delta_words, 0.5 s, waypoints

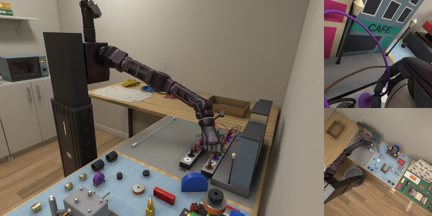R 227 441 676, 18 98 0, 4 -1 -100, 0, tips 14 28 89, 17 45 90, 6 37 53, -8 35 47, -18 35 43. Base. Camera 490, 1 35 94, 100 -3 0

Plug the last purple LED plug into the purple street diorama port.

R down 2 away 2 tipaway 1 close 1t501502501i499502501m500500504r500500503l500500503 B500500500
